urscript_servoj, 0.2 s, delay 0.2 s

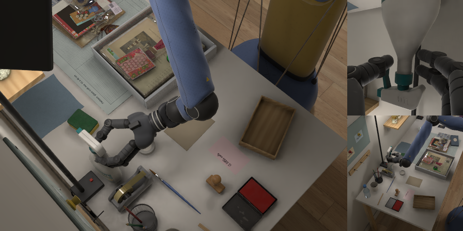R joints 103 -12 -139 81 -79 -40 128, 987 31 191, 85 -39 -34, 42 91 0, 40, tips 0 -32 176, 15 31 178, -15 31 178. Torso joints 702. Camera 1109 531 1317, -28 -34 -90, -72 70 -4
servoj([1.8010, -0.2016, -2.4214, 1.4084, -1.3816, -0.7054, 2.2424])
rq_move(188)
set_thumb([0.000, -0.032, 0.176])
set_index([0.015, 0.031, 0.178])
set_middle([-0.015, 0.031, 0.178])
set_torso([0.702])

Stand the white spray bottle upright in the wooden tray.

rq_move(213)
set_thumb([0.000, -0.024, 0.176])
set_index([0.015, 0.023, 0.178])
set_middle([-0.015, 0.023, 0.178])
